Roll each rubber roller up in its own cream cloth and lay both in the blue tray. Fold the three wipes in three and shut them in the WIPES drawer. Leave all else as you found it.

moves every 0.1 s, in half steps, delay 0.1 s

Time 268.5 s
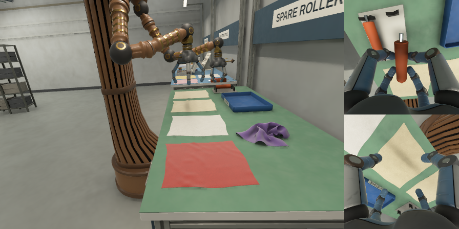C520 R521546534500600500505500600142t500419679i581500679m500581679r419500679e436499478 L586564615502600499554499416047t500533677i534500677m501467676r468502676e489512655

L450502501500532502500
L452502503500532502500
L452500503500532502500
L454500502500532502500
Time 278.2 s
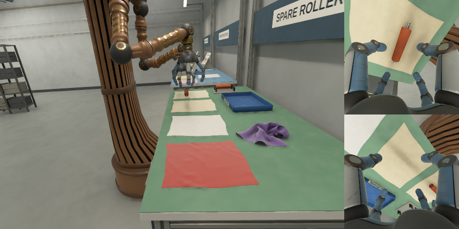C520 R521546534500600500505500600142t500419679i581500679m500581679r419500679e436499478 L517568622500600499454499411115t500568679i567500678m500433679r433500679e430527672

L481490551500468500500t500507500i507500500m500493500r493500500
L477492555500468500500t500502500i503500500m500498500r498500500
L477494559500470502500t500507500i508500500m500492500r492500500
L477496557502474502500t500502500i502500500m500497500r497500500
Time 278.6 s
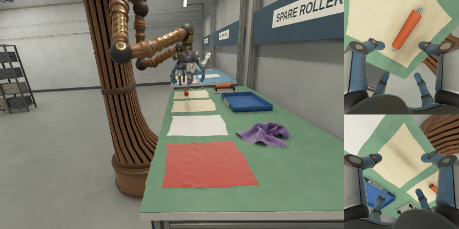C520 R521546534500600500505500600142t500419679i581500679m500581679r419500679e436499478 L513566634500600499479499402127t500573679i573500679m500427679r427500679e422527674

L481498547502480500500t500507500i507500500m500493500r493500500
L486498537502484500500t500509500i509500500m500491500r491500500
L491500521
L496500506500498500500
